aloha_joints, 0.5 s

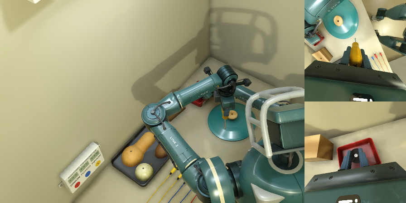R joints 59 -7 -51 38 -140 43 -1, 691 71 46, 58 42 -70, 58 -81 -1, 22. L joints 98 24 -84 103 -81 97 162, 407 45 241, 0 0 -100, -99 16 0, 27. Torso joints 450. Base. Camera -491 410 1552, 62 -6 -78, -23 -97 -11
[1.707, 0.412, -1.460, 1.803, -1.412, 1.702, 2.823, 0.25, 1.030, -0.119, -0.886, 0.669, -2.441, 0.744, -0.024, 0.20, 0.450, 0.000, 0.000, 0.000]

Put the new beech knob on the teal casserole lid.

[1.707, 0.412, -1.459, 1.802, -1.411, 1.702, 2.823, 0.00, 1.030, -0.119, -0.886, 0.668, -2.440, 0.743, -0.026, 0.07, 0.449, 0.000, 0.000, 0.000]
